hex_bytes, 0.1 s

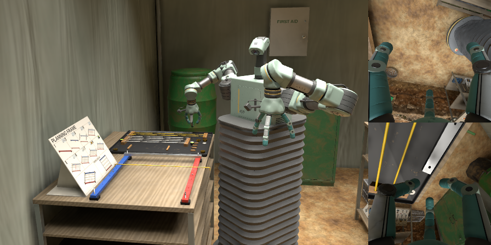R 46 656 2460, 5 96 27, 15 -27 95, 44, tips 0 -30 146, 26 15 147, -26 15 146. L 314 416 1350, 0 100 0, -56 0 83, 142, tips 0 82 147, 71 -41 147, -71 -41 147. Base. Camera 743, 0 26 97, 100 2 0

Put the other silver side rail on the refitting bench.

7FB8258767F68057FEB15800800800800800800800800800800800800800800800000800800800800800800800800800800800800
